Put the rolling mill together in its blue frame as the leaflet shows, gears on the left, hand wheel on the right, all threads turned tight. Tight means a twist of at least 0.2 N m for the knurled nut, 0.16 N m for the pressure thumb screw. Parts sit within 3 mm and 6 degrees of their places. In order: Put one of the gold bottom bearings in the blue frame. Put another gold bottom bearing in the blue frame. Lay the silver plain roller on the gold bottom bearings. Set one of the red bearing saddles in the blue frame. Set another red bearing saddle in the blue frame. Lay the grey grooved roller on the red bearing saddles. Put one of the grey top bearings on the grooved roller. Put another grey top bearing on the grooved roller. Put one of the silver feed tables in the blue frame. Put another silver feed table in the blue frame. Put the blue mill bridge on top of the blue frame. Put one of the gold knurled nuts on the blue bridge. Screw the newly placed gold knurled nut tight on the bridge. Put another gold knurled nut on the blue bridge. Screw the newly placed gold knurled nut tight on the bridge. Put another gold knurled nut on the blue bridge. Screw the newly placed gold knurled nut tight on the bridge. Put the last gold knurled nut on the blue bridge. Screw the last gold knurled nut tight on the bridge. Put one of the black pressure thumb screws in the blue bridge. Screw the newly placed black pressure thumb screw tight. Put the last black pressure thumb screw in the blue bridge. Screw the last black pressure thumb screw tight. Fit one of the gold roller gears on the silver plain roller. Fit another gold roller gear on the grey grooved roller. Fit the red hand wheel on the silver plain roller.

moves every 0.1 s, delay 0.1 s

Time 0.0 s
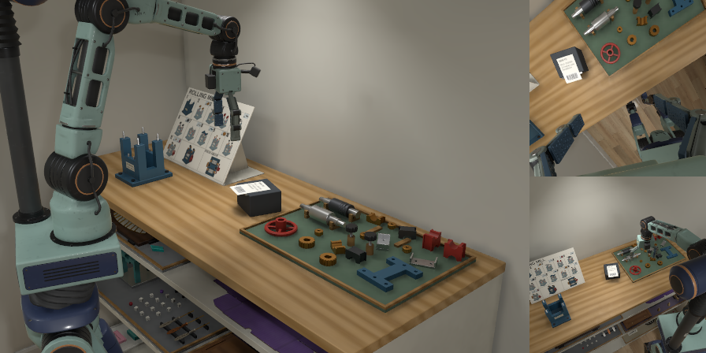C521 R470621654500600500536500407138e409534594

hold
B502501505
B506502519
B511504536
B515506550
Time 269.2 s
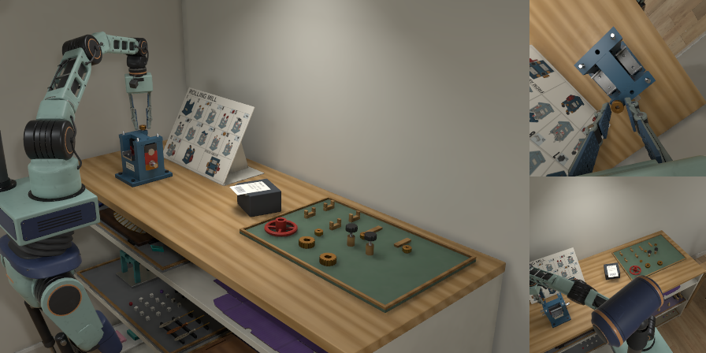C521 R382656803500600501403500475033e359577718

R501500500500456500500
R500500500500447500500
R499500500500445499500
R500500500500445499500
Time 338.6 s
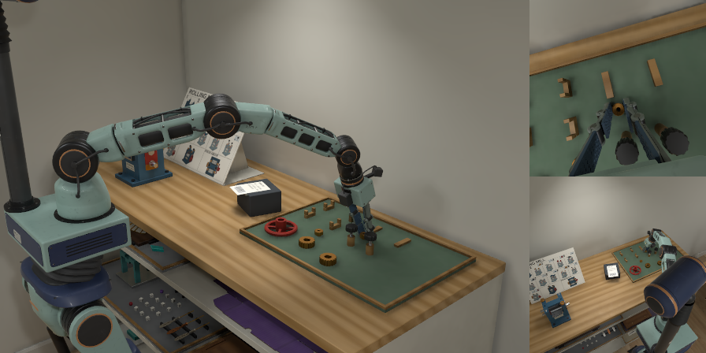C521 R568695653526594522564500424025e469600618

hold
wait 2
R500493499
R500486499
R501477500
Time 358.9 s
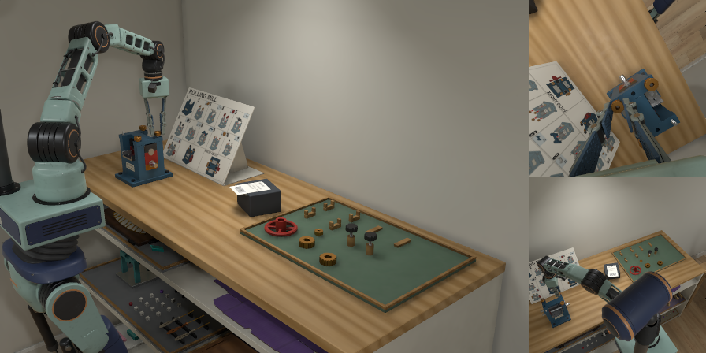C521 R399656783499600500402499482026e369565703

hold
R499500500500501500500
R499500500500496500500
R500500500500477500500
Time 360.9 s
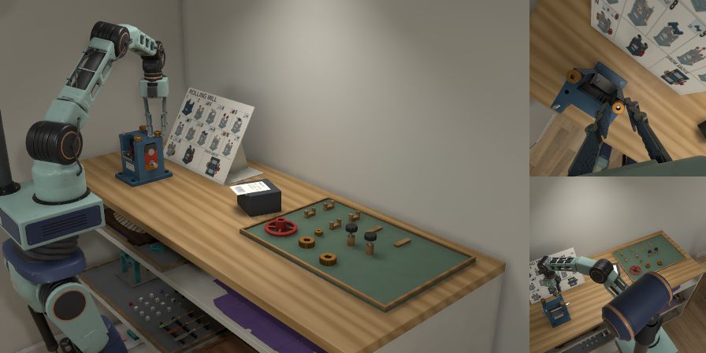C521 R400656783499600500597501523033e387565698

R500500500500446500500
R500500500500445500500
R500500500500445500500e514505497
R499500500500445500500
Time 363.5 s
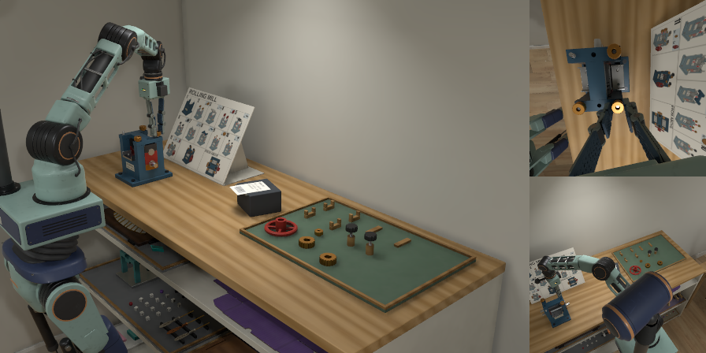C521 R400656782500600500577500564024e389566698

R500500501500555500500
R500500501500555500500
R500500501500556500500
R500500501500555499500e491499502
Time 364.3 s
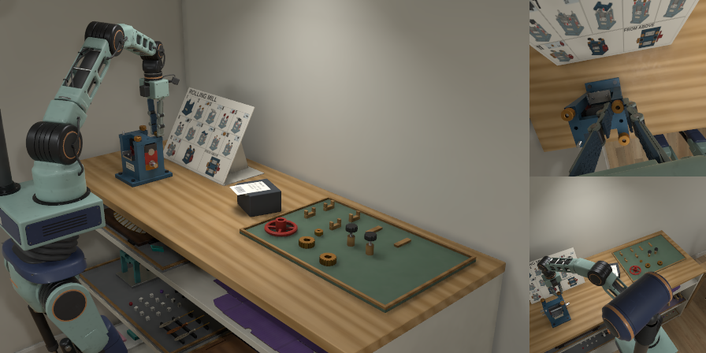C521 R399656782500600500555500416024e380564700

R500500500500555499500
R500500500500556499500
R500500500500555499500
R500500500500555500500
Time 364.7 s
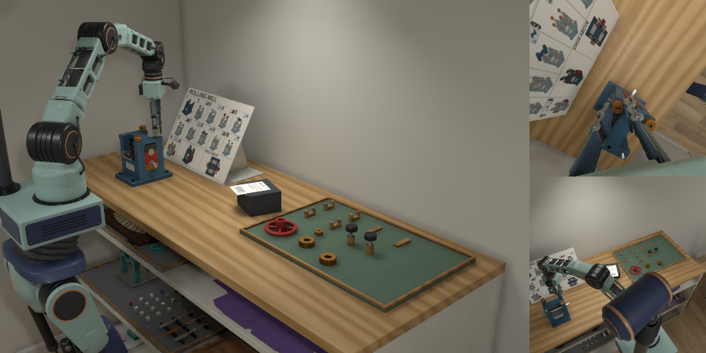C521 R399656782500600500473500404024e375564701

R500500500500555500500
R500500500500555499500
R501500500499554499500
R501500500500551500510
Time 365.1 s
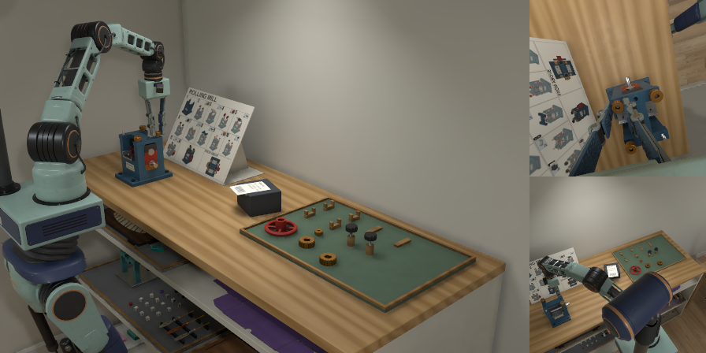C521 R399656782500600500410500455024e370565703

R501500500500531499508
R500500500500511499500
hold
R500500500500496500500
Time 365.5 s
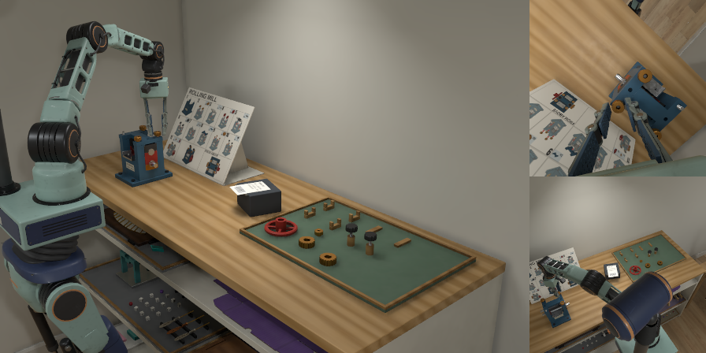C521 R400656783500600500400500493033e368565703

R500500500500476500500
R500500500500455501500
R500500500499446501500
R500500500500445500500
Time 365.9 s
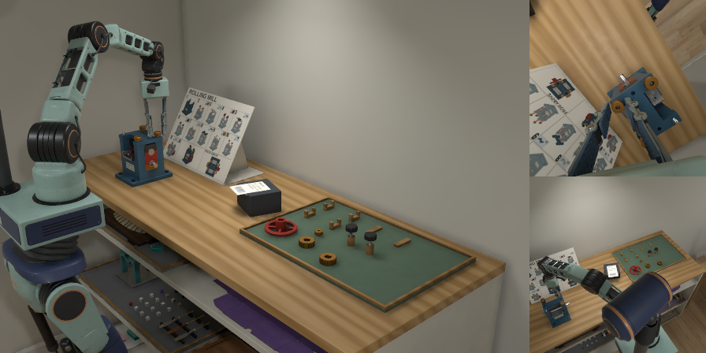C521 R399656783500600500414500449033e372565703

R500500500500445500500
R500499499500445500500
R500500500500445500500
R500501500500445501500
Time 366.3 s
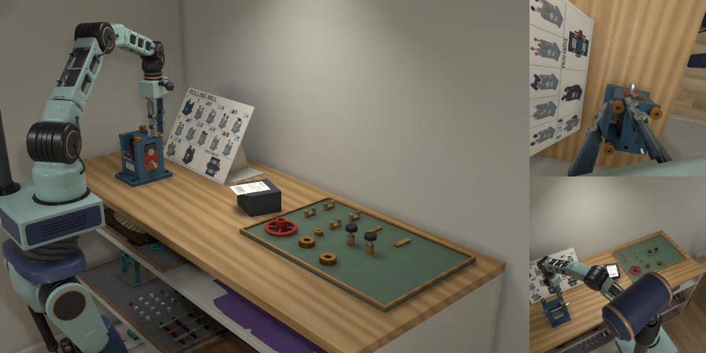C521 R399656782500600500480500402033e376564701

R500500500500445501500
R500500500500446500500
R500500500500445500500
R500500500500445501500
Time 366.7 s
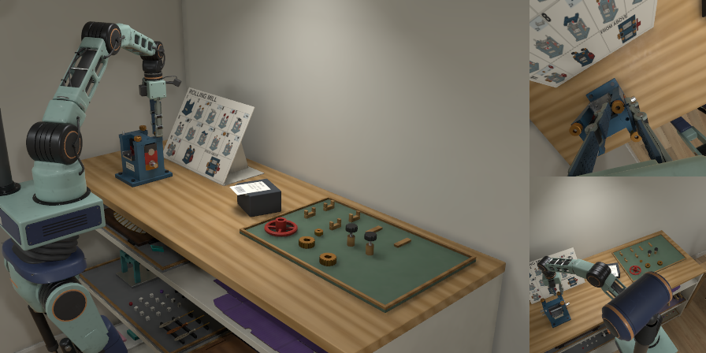C521 R399656783500600500560500420033e381564700

R500500500500446501500
R500500500500445500500
R499501500500445500500
R499501500500445500500
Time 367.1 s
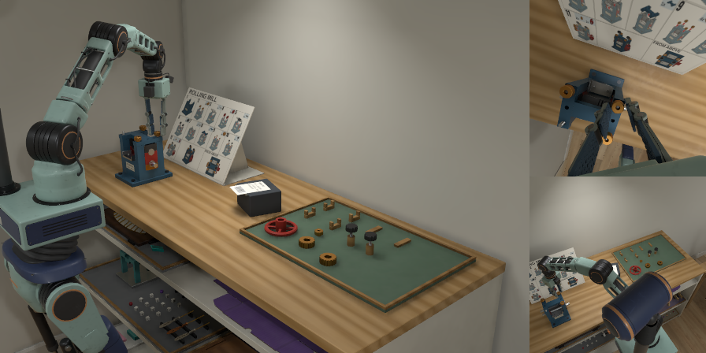C521 R400656783500600500598500480033e385565699

R500500500500445500500
R500499500500445500500
R500500500500446501500
R500500500500445501500
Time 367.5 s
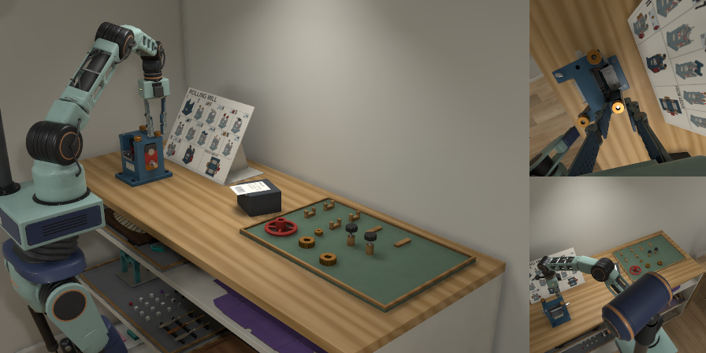C521 R399656783500600500573500568033e391567698

R500500500500445500500
R500500500500445500500
R500500500500445500500
R500501500500445500500
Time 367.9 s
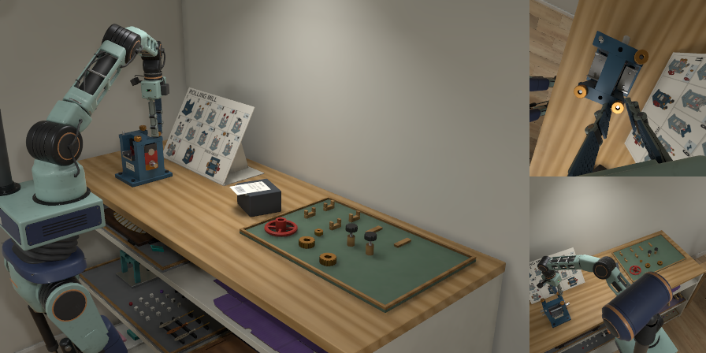C521 R399656782500600500499500600033e396569697

R499500500500445501500
R500500500500449501481e513507498
R500500500501468500500
R500500500500490500500
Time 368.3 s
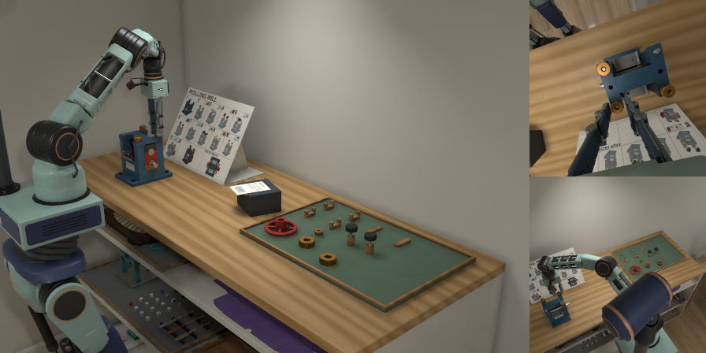C521 R400656782500600500429500571031e400571696

R499500500500498500500
hold
hold
hold
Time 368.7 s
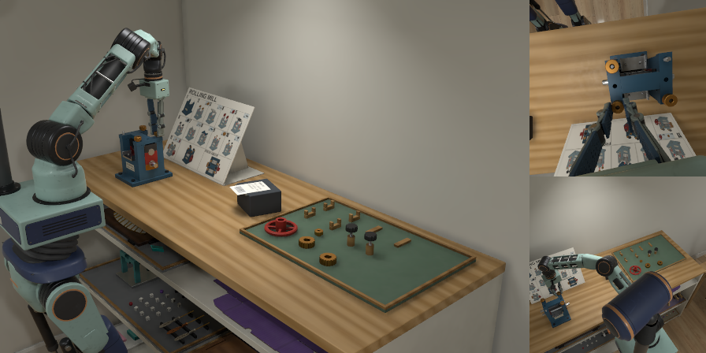C521 R400656782500600500426500568024e400571696

hold
R499500501500524500500
R499500501500547500500
R499500501500555500500
R499500501500555500500
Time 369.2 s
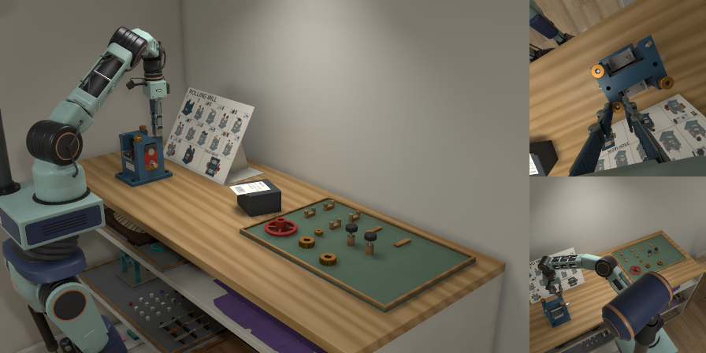C521 R400656782500600500463500593024e398570696

R499500501500555500500
R499500501500555499500
R499500501499556499500
R499500501500555500500
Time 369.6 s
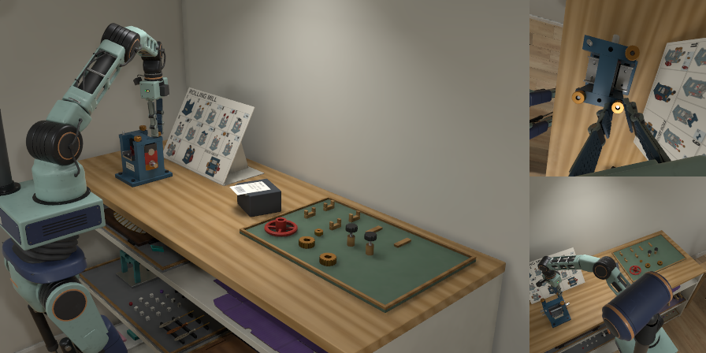C521 R400656782500600500554500584024e392567698

R500500501500556500500
R500500501500555500500
R500500501500556500500
R500500501500555500500
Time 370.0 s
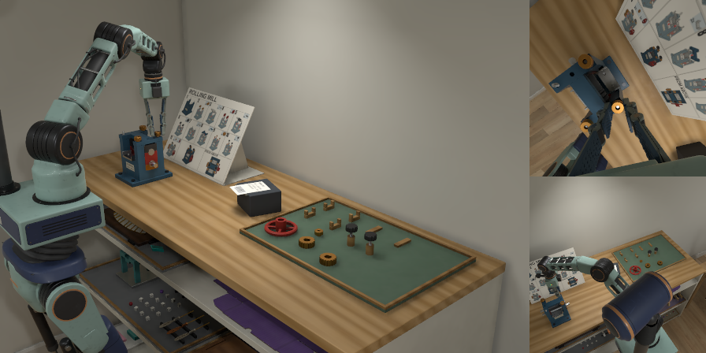C521 R400656782500600500597500526024e388566698

R500500501500555499500
R500500501500556499500
R500500500500556499500e491499502
R500500500500555500500
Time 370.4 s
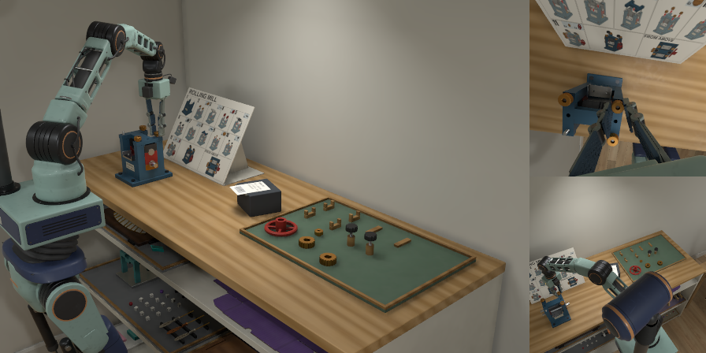C521 R399657782500600500578500437024e382565700

R500500500500555500500
R500500500500555499500
R500500500500555499500
R500500500500554499500
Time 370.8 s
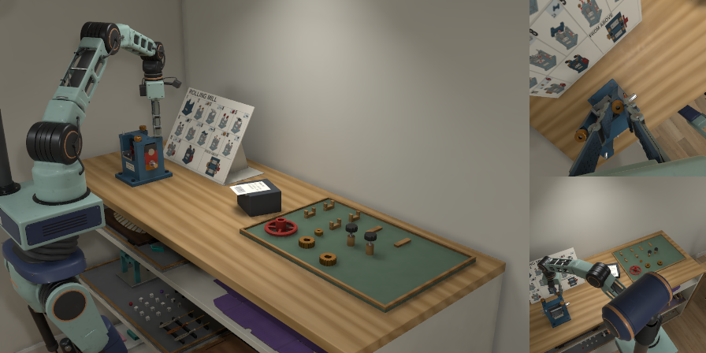C521 R399657782500600500505500400024e378564701

R500500500500555500500
R500500500500555500500
R500500500500555499500
R500500500499555499500
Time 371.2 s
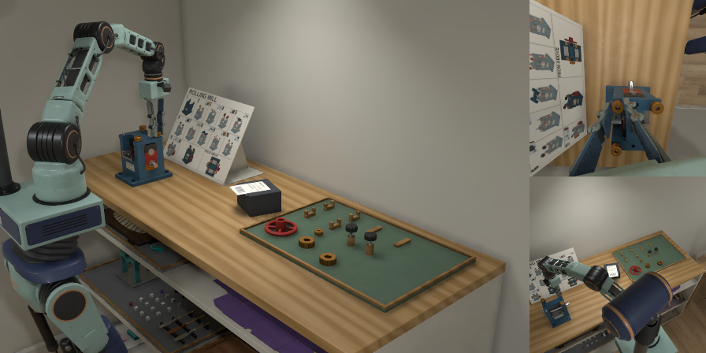C521 R399657782500600500429500430024e372564702

R501500500500555500500
R501500500500551500510
R501500500500531499508
R500500501500511499500
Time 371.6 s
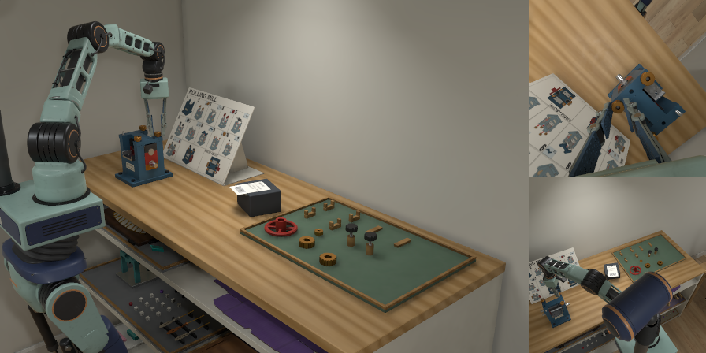C521 R400657783500600500400500491033e368565703

hold
R500500500500496500500
R500500499500476500500
R500500499500455500500
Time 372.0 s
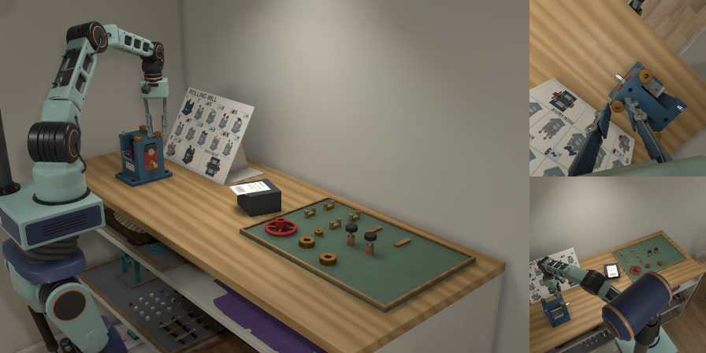C521 R399657783500600500401500485033e368566703

R500500500499447500500
R500500501499445501500
R500500500500445501500
R500500499500445500500
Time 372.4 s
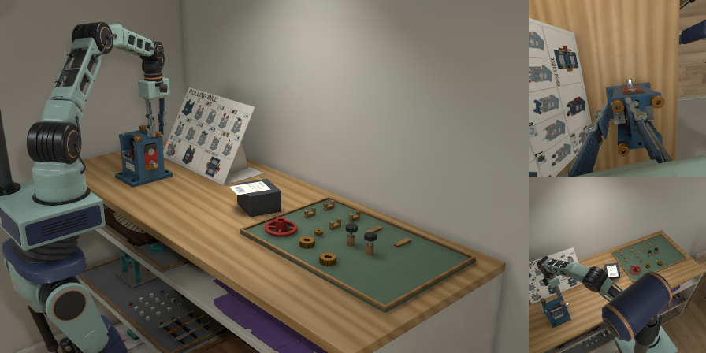C521 R400657783500600500451500413033e374565702

R500500500500445500500
R500500501500446501500
R500500500500446501500
R500500499500445500500
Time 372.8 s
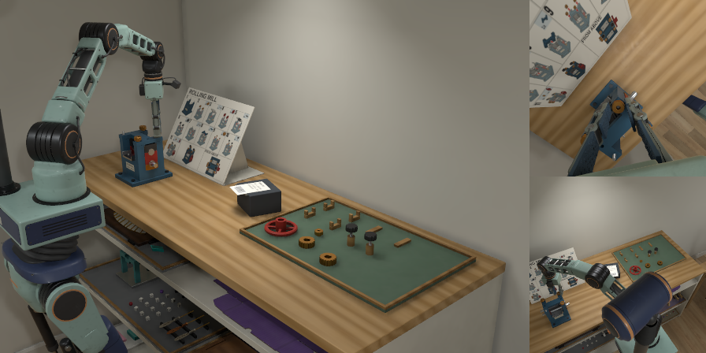C521 R400657783500600500532500405033e379564700

R500500500500445500500
R500500501500445501500
R500501500500445501500
R500501499500445500500
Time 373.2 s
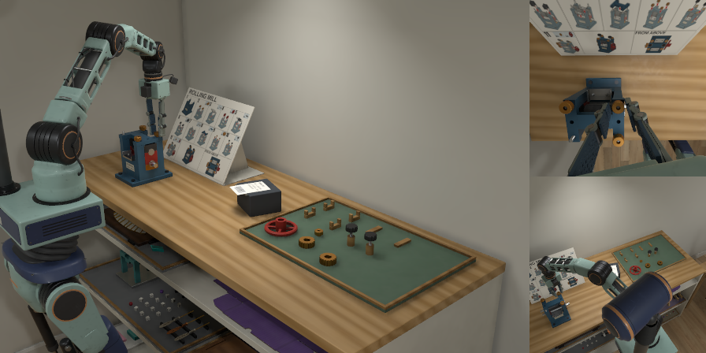C521 R400657783500600500592500461033e384565699

R499500500500445500500
R499500501500445500500
R500500500500446500500
R500500499500445501500
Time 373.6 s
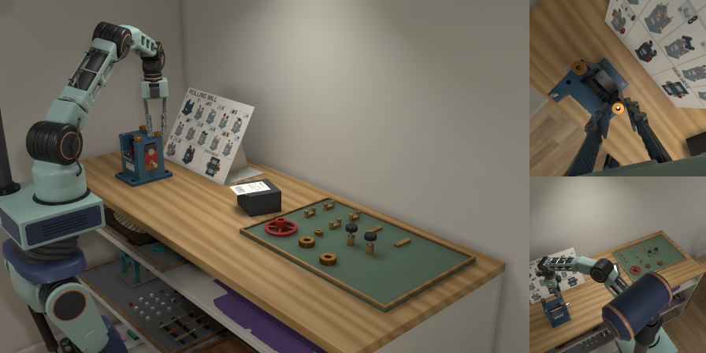C521 R399657783500600500591500542033e389566698

R500500500500446501500
R500500501500445500500
R500500500500445500500
R500500500500444500500
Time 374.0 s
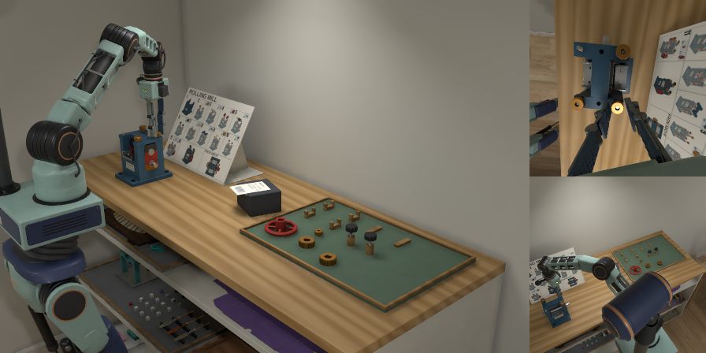C521 R399657783500600500530500595033e394568697

R500500500500445500500
R499500500500446500500
R499500500500445501500
R500500500500449501481e514508498
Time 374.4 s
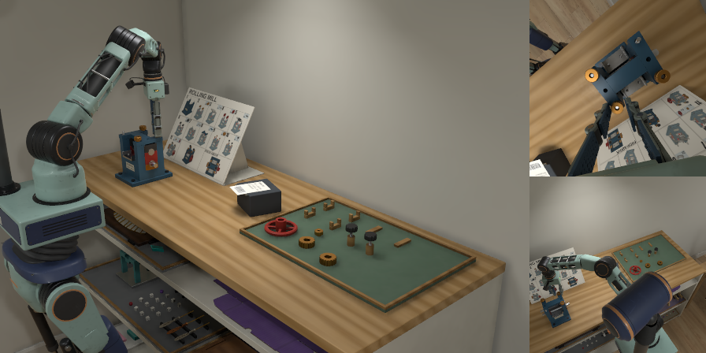C521 R399656782500600500449500586033e398570697

R500500500500468500500
hold
R499500501
hold
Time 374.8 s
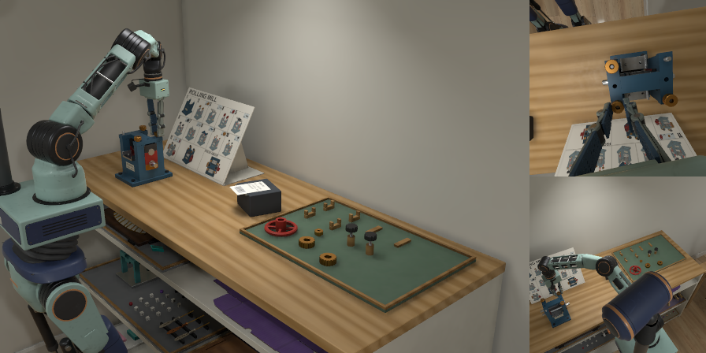C521 R400657782500600500427501568025e400572696

hold
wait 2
R499500501501523500500
R499500501501547500500
R499500501500554500500
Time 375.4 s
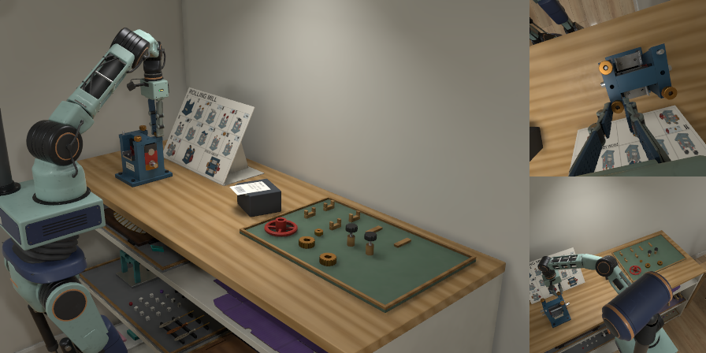C521 R400657782500600500454500589024e399570696

R499500501500555500500
R499500501500555500500
R499500501500556500500
R499500501500555500500
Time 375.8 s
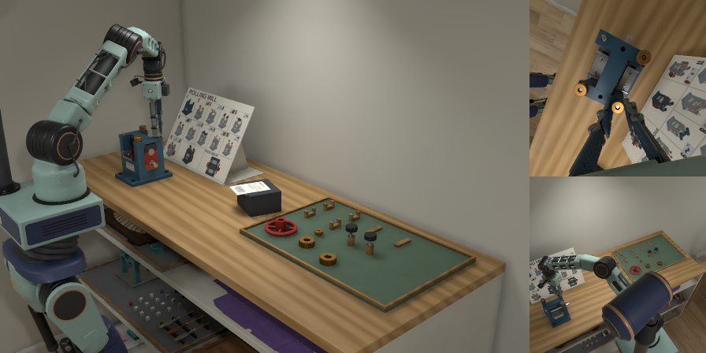C521 R400657782500600500536500593024e394568697

R499500501500555500500
R499500501499555500500
R499500501499555500500
R500500501500554499500
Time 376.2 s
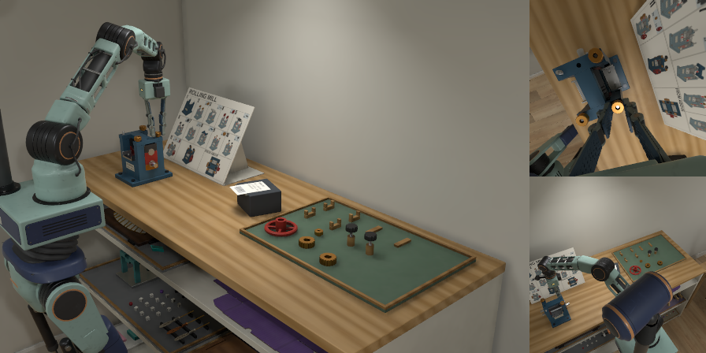C521 R400657782499600500593501537024e389566698

R500500501500555499500
R500500501500555499500
R500500500500555500500
R500500500500554499500
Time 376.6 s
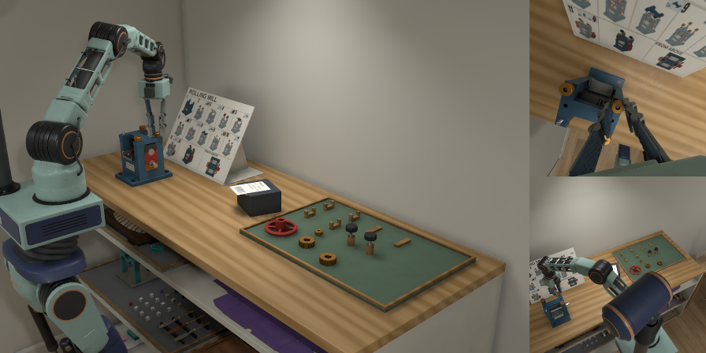C521 R400657782499600500589500455024e383565700

R500500500500554499500
R500500500500555499500
R500500500500555499500
R500500500500554499500
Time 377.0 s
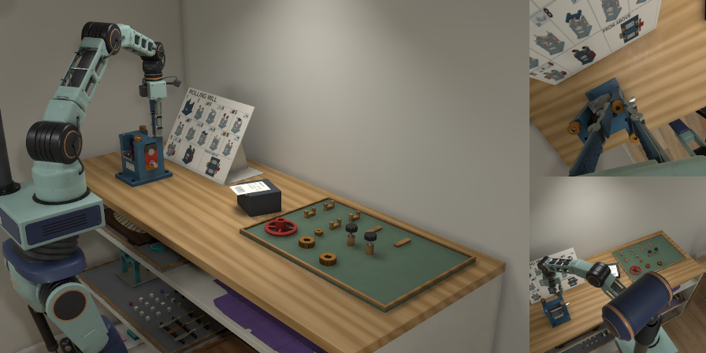C521 R399657782500600500527500404024e378564701

R500500500500555499500
R500500500500555499500
R500500500500555500500
R501500500500555500500
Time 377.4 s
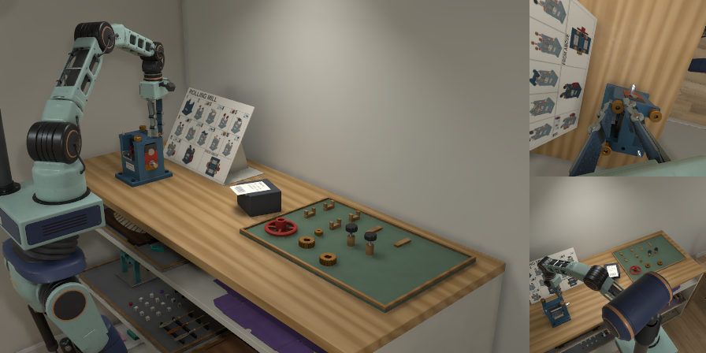C521 R399657783500600500447500415025e373564702

R500500500500488500500
hold
R500500500
hold
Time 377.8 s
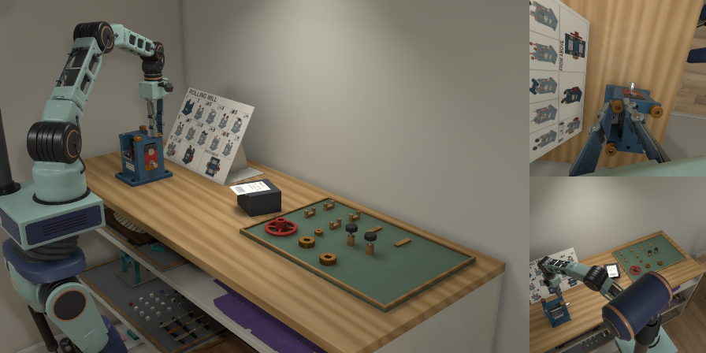C521 R399657782500600500456500410025e374564702

hold
R500500500500518500500
R500500500500536500500
R500500500500543500500
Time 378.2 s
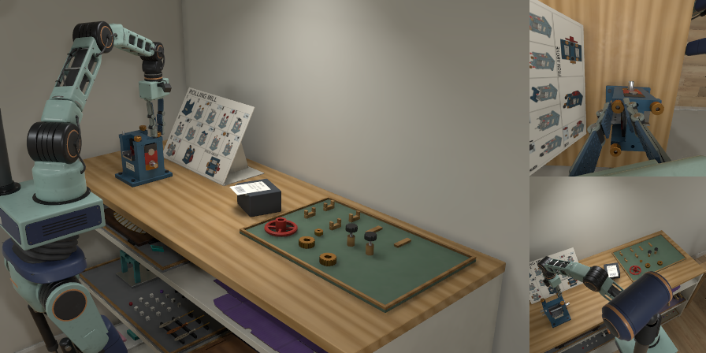C521 R399657782499600500434500425026e372564702

R500500500500543499500
R500500500500543499500
R500500500500540500500
R500500500500525500500
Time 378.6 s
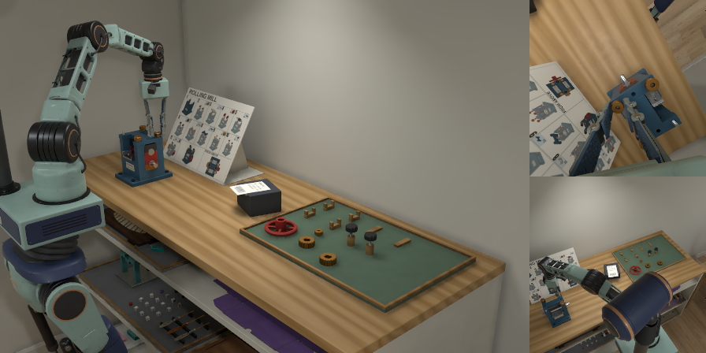C521 R399657783500600500404500472026e369565703

hold
hold
hold
R500500500500500500511
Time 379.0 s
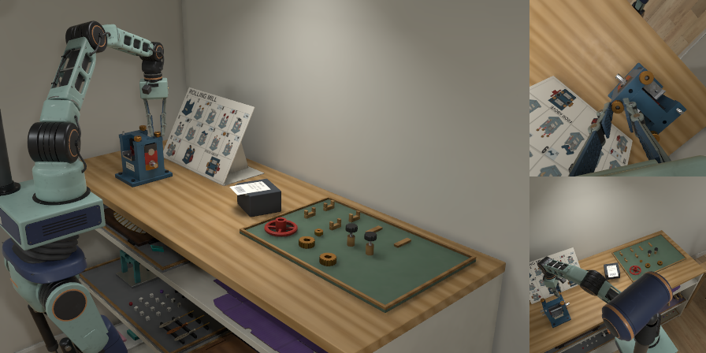C521 R399657782500600500401500487025e368565704

hold
hold
hold
R500496500
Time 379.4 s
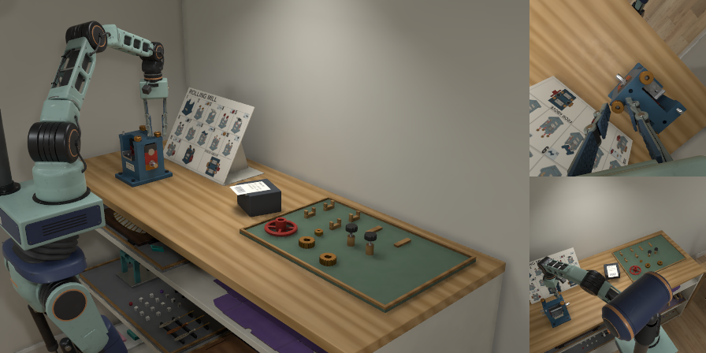C521 R399657782500600500401500487036e368565704

R500488500
R506478495500498500500
R516469486500495500500
R528472474500492500500
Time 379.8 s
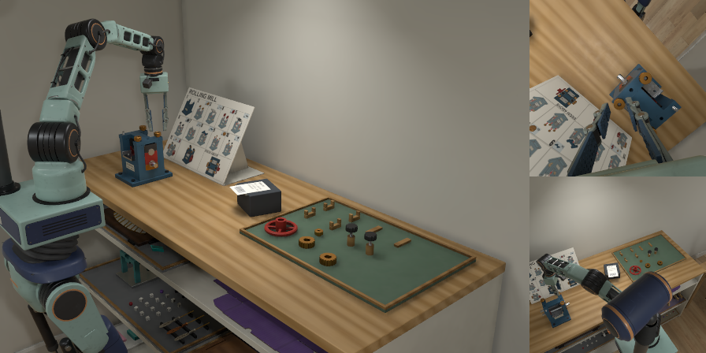C521 R402648780500600500401500483036e369561700

R538486464500489500500
R544499459499488500500
R546503458499487500500
R546503457499486500500
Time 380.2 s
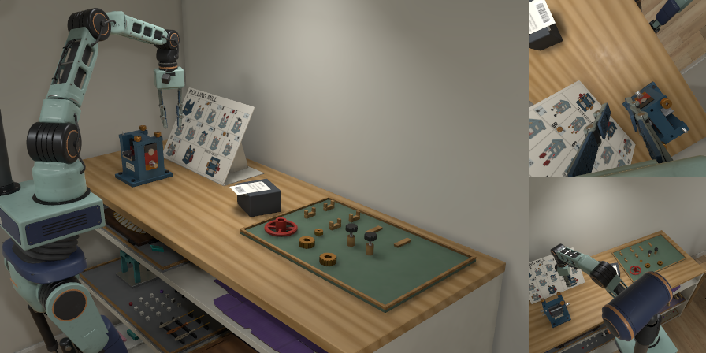C521 R421645763500600501406500466036e376553690

R545502457499487500500
R545503457500487500500
R545505458500487500500
R545506458499487500500
